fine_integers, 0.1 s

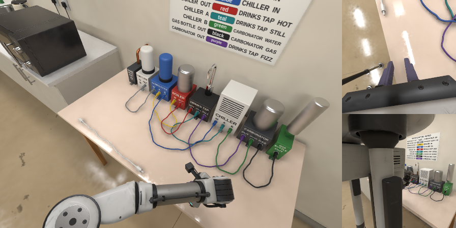R 551 218 130, 3 42 -91, 100 -5 1, 28. Base. Camera 336 174 829, 55 35 -76, 57 -82 3
55093,21848,12992,-20338,-19421,-4623,2756,0,0,0

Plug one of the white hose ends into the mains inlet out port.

55092,21871,12987,-20342,-19423,-4620,2756,0,1106,0
